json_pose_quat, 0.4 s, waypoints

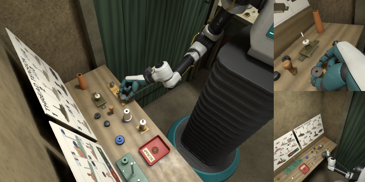R 418 -395 43, 76 7 -64, 10 -100 0, 13, tips 15 27 125, 15 66 126, 7 44 69, -10 40 61, -21 39 55. Base. Camera 727 17 774, -41 -43 -80, -71 71 -1
{"arm": {"position": [0.418, -0.395, 0.043], "rotation": [0.020, -0.905, -0.044, -0.422], "gripper": 0.013, "thumb": [0.015, 0.027, 0.125], "index": [0.015, 0.066, 0.126], "middle": [0.007, 0.044, 0.069], "ring": [-0.010, 0.040, 0.061], "little": [-0.021, 0.039, 0.055]}, "base": [0.000, 0.000, 0.000]}

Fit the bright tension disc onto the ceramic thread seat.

{"arm": {"position": [0.436, -0.416, 0.099], "rotation": [0.033, -0.903, -0.071, -0.423], "gripper": 0.000, "thumb": [0.016, 0.036, 0.123], "index": [0.016, 0.056, 0.124], "middle": [0.007, 0.044, 0.065], "ring": [-0.010, 0.041, 0.058], "little": [-0.021, 0.040, 0.054]}}
